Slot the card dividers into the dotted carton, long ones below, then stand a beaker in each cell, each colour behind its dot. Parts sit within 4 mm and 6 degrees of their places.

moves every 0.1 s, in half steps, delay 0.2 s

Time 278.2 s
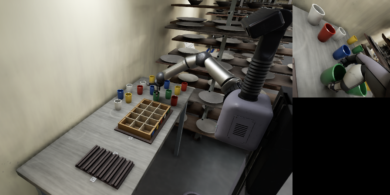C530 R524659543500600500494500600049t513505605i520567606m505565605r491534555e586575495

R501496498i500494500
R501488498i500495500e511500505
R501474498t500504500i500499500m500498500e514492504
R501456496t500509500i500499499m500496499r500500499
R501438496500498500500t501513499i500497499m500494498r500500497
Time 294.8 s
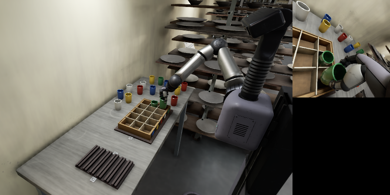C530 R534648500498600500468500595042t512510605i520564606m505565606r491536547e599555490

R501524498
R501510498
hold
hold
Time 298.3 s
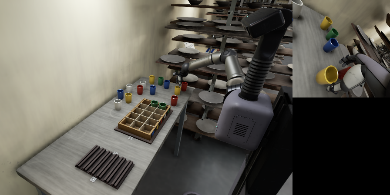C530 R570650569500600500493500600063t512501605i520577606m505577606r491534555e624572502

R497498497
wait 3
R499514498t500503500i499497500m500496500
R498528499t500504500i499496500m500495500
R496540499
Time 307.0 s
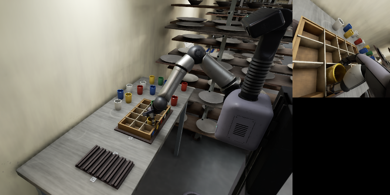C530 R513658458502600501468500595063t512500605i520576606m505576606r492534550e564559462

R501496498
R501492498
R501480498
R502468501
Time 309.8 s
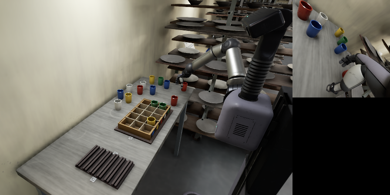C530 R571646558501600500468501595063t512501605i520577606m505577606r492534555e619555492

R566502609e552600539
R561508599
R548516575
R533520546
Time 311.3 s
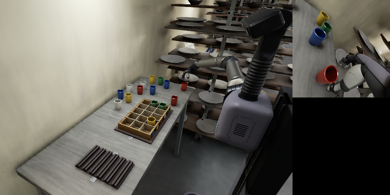C530 R588650588500600500468500595063t512501605i520577606m505577606r492534555e630582504

R499512498t500503500i500497500m501496500
R497526497t500504500i500496500m501495500
R497538497
R497540497t500504500i500496500m500495500
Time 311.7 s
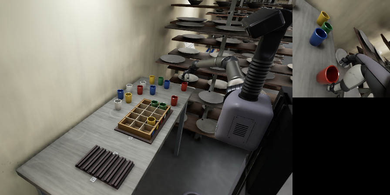C530 R587651588500600500468500595060t512503605i520576606m505575606r492534555e630582504

R497532497i500496500m500495500
R499520498t500503500i500496500m500495500
Rt500503500i500496500m500494500
Rt500504500i500496500m500494500
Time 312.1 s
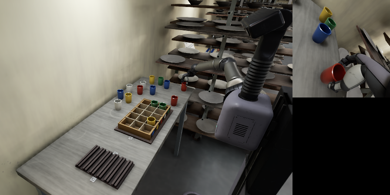C530 R587658588500600500468500595051t512507605i520571606m506569606r492534555e628584505

Ri500495500m500494500
Rt500499500i500495500m500500499
Ri500495500
Ri500494500
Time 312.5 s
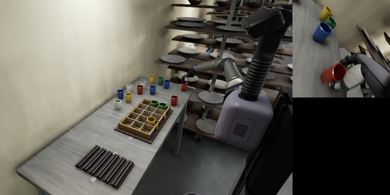C530 R587659588500600500468500595044t513508605i520566606m506565606r492534555e627585505

Rt500504500i500499500m500497500
Rt501510499i500498499m500495499r500500498
Rt501514499i499496499m499493499
Rr500500497
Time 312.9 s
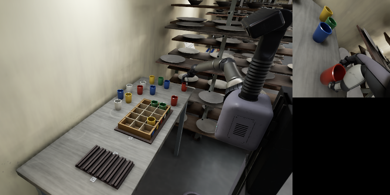C530 R587659588500600500468500595043t512508605i520563606m506564605r492534555e627585505

R499488496t501513499i499493499m500493499
R499474496r500500498
R499454498t500512499r500500498
R499436496t500511499i500495499r500500498
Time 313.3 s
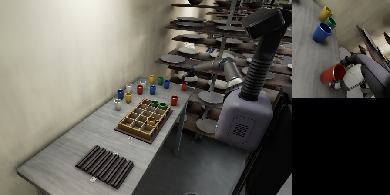C530 R587657588500600500468500595041t513509605i520563605m505563605r492534552e628584505

R498418493t500510499m500494499r500500498e519472491
R493406486t500511499r500500498e523464485
R477414461t500512499i499495499r500501498e515446481
R460436433t500513499i499494499m499493498r500501498e496416468
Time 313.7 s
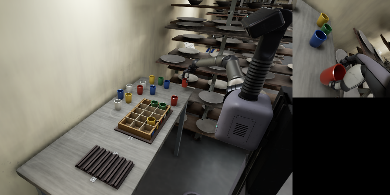C530 R586644587500600500468500595041t513509605i520563605m506563606r492534550e631579503

R444462406t501513499e464390455
R438482390r500501498e432380445
R434494383e415392438
R434498381e408410434
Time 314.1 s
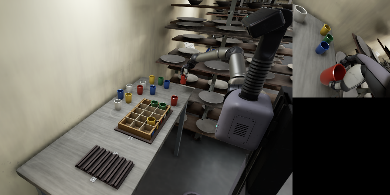C530 R579636575500600501468499595041t512509605i520562605m505563605r492535548e629566498

R432498383
R432498383
R430498382
R431498380
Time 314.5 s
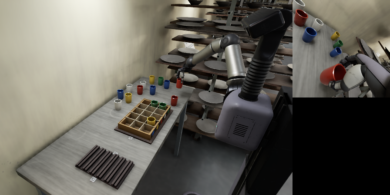C530 R568636554500600501468499595041t513509605i520562605m505563605r491536547e613548486

R430498382
R432498383
R432498383
R432498383
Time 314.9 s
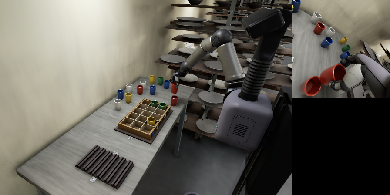C530 R554636530500600500468500595041t513509605i520562605m505563605r491536547e589539463

R432500383e465494414
R432498383
R430498382
R430498382
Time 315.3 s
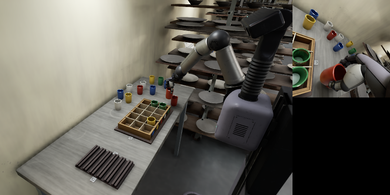C530 R542636509500600500468500595041t513509605i520562605m505563605r491536547e581539446

R432498383t499513498m501493498e494502445
R432498383e501500465
R435502387e501500488
R439504397e497502503
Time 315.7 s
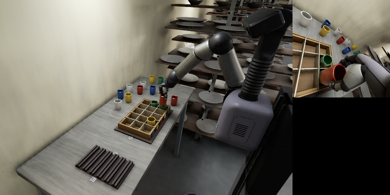C530 R531636491500600501468500595041t512509604i520562605m505563605r491536547e579539436

R453510421e492504514
R468512448t501513499i499495499e490506516
R486510476e493506512
R496506491
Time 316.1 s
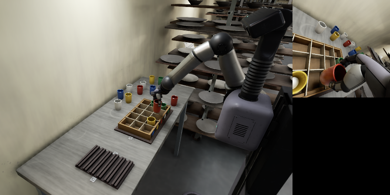C530 R521637474500600501468500595041t511509604i520562605m506563605r491536547e579539434

hold
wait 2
Rt502513499
hold
R502498501
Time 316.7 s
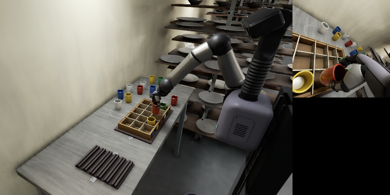C530 R520639472500600500468500595041t512509604i520562605m506563605r491536547e578540436

hold
hold
hold
R498516499501500498500e487508511
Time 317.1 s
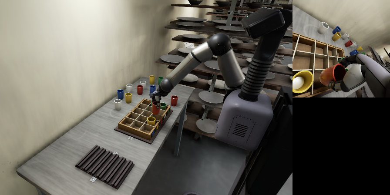C530 R520639472500600500468500595041t513509604i520562605m506563605r491536547e578540436

R498534499502500494500e474518520
R498562499e458532524
R498576499e450542524
R501576498e453542523
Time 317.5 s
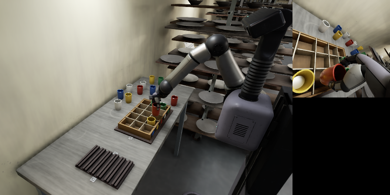C530 R520644472503600501468500595041t513509604i520562605m506563605r491536547e574543439

R501564498e461538521
R501544498e474528520
R501526498e485518517
Re495508511
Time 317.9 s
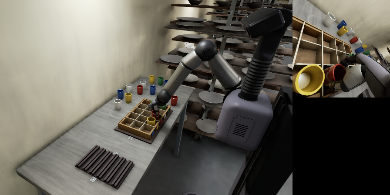C530 R520656472503600501468500595041t513509604i520562605m506563605r491536547e568548441

hold
hold
hold
Rt500510500i500496500m499495499
Rt500503500i500499500m500498500e503500513
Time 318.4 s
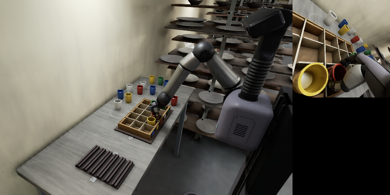C530 R520658472503600501468500595041t513509604i520562605m506563605r491536547e566550444

R502496501t500499500i500501500m500501500
R502492501t500498500i500502500m501502500
R501482498t500497500i500503500m500503500
R501470498t500496500i500504500m500504500
R504456501t500492500i500512500m500512500r500499504
